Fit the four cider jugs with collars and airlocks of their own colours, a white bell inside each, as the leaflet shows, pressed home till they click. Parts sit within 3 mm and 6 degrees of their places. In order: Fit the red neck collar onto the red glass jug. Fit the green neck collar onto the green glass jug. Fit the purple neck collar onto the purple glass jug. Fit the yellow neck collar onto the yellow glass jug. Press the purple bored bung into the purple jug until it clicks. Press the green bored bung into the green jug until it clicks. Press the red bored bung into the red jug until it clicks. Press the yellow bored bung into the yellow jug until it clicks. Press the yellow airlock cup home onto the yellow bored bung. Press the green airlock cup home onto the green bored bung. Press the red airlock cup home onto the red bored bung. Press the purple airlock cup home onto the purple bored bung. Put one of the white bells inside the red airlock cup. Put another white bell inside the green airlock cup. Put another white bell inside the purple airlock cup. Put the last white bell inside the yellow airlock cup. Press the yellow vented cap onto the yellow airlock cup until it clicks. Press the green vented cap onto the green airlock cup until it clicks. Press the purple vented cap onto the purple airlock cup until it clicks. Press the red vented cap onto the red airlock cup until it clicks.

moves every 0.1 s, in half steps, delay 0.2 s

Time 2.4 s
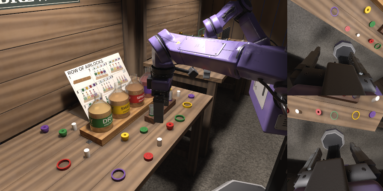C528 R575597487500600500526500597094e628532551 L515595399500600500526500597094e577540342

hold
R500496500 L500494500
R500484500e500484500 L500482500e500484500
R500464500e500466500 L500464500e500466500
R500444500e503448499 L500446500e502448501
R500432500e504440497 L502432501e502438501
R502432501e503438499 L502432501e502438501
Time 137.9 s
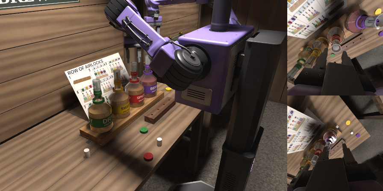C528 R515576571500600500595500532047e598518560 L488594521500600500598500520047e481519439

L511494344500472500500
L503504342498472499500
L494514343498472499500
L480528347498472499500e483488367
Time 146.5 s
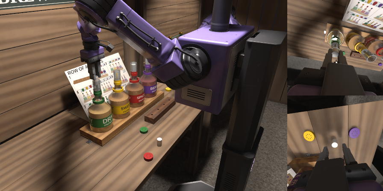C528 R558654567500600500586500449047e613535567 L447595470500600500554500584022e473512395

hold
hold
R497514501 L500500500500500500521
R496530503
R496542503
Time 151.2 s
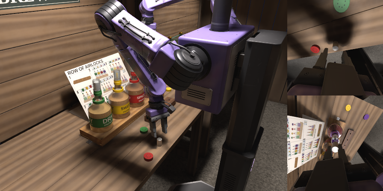C528 R506583556500600500600500490021e588508551 L518653445509598484587500550047e475526437

R501516503
R501532503
R501552503
R499562502e489520515
R500560500
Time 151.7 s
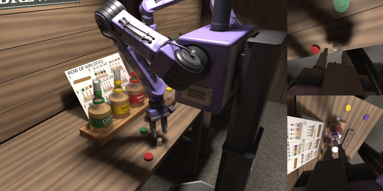C528 R507588557500600500600500490021e587508551 L518653445509598484587500550047e475526437

R501550498
hold
R500516500
hold
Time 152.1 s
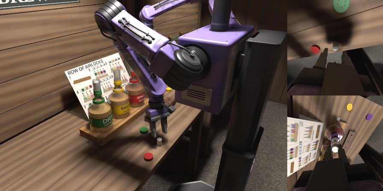C528 R507595557500600500600500490021e585511553 L518653445509598484587500550047e475526437

hold
hold
hold
R501500498500500500521 L501516498
L502532497
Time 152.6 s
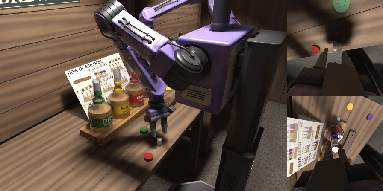C528 R507595557500600500600500490021e585511553 L518653445509598484587500550047e475526437

L504546497
R500498500 L503548499
R500496500 L501536498
R500492500 L500522500
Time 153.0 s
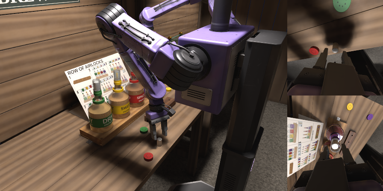C528 R507595557500600500600500490042e585511553 L518658445509598483587500550047e475531441

R500492500
hold
R500496500
L500500500500500500460
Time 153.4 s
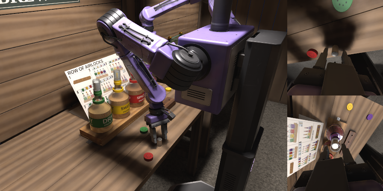C528 R507594557500600500600500490042e585511553 L518661445509598484587500550047e475533442

L500500500500500500460
L500498500500500500460
L500498500500500500490
L500498500500500500490
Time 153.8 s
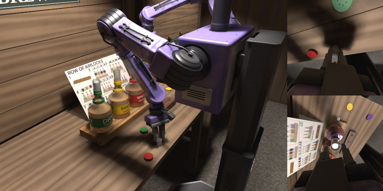C528 R507594557500600500600500490042e585511553 L518661445509598484587500550022e475533442

L500500500500500500490
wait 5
R507506513 L500488500
R514514528500498500520 L496476503
R528536557e521526528 L487450516
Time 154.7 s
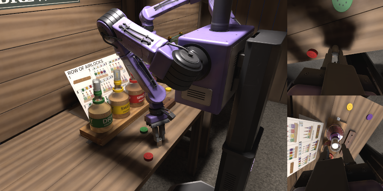C528 R507595557500600500600500490042e586511553 L518661445509598484587500550022e475533442

R539556581500496500500e529540539 L476428530e493440443
R548574602500494500500e534552546 L465404547e487432417
R552584612500492500500e534558546 L455388555e481434398
R557590612500492500500e533560544 L450378561
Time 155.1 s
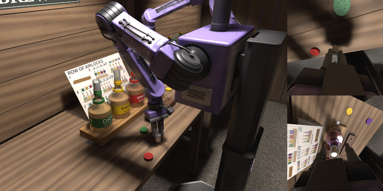C528 R512602569500600500600500492062e589516558 L514650449509598484587500550022e475525436

R560594607500492500500e532562541 L449374563
R565600598502494501500e532562536 L448372565
R569606586502494501500e532562534 L447372567
R575616567502494501500e536560529 L447370567
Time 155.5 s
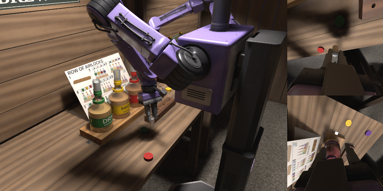C528 R521616585500600499600500496062e594525564 L507632458509598484587500550022e473516420

R579620546500492500500e538558526 L445370566
R582626518500492500500e538554521 L445370566
R581626495500492500500e536550518 L444372567
R575626480e529546514 L443374569
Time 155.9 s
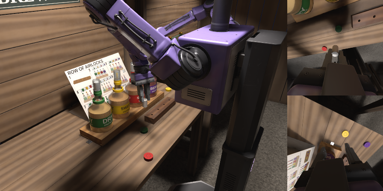C528 R532634592500600499600500500062e599534568 L499613468509598484587500550022e474511411

R566620475502494501500e518544512 L440374570
R550602480e506538510 L438376571
R533578486e496528507 L434378573
R518548492e493520505 L430384576
